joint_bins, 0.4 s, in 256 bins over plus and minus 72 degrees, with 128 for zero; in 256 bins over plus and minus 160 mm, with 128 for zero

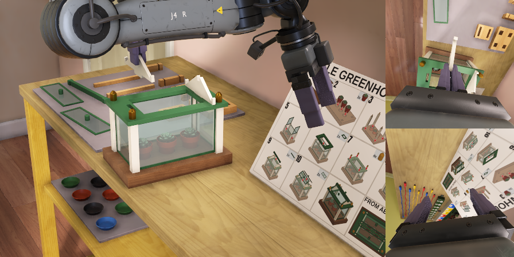R joints -13 20 -15 113 22 -81 34, 405 -304 261, 32 -22 -92, 56 83 0, 94. L joints -16 40 -60 129 -4 -88 1, 129 127 236, 5 7 -100, 94 34 7, 7. Torso joints 727. Base. Camera -17 -1251 688, 18 89 -42, 98 -20 0

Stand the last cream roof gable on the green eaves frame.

128 128 128 128 128 128 128 255 140 110 110 114 123 125 137 1 128 128 128 128
